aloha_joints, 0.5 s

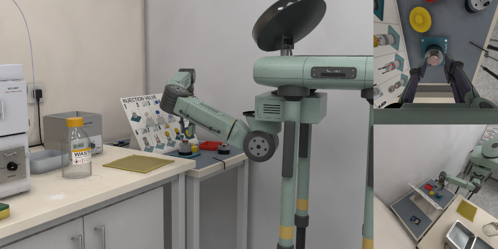R joints -5 112 84 81 69 99 23, 660 -349 122, 0 0 -100, -98 22 0, 40. Torso joints 594. Base. Camera -141 1464 477, 40 -90 -16, -91 -40 0
[-0.085, 1.953, 1.467, 1.416, 1.204, 1.720, 0.408, 0.33, 0.594, 0.000, 0.000, 0.000]

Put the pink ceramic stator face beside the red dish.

[-0.096, 1.947, 1.474, 1.416, 1.215, 1.714, 0.421, 0.33, 0.594, 0.000, 0.000, 0.000]
